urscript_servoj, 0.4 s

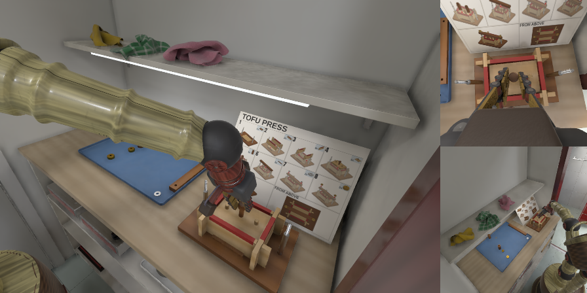R joints 39 6 31 73 26 52 -59, 625 -362 133, 48 6 -88, 12 -99 0, 23. Torso joints 16. Base. Camera 278 -572 554, 64 56 -52, 69 -72 6
servoj([0.6862, 0.1048, 0.5391, 1.2791, 0.4552, 0.9053, -1.0335])
rq_move(211)
set_torso([0.016])
set_base([0.000, 0.000, 0.0000])

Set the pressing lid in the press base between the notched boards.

servoj([0.6853, 0.1266, 0.5681, 1.2886, 0.4730, 0.8636, -1.0601])
rq_move(255)
set_base([0.000, 0.000, -0.0001])
